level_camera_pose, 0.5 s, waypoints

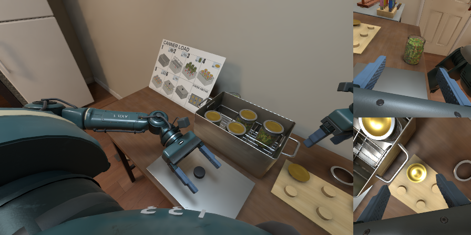R 425 343 267, -3 99 13, 99 1 13, 80. L 78 387 185, 66 27 -70, -73 1 -68, 88. Base. Head 33 43. Camera 521, 0 68 73, 100 0 0
R606586317497599513599501513080 L519597296566527430427501432088 B500500500 E500500

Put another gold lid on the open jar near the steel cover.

B489456540 E499500
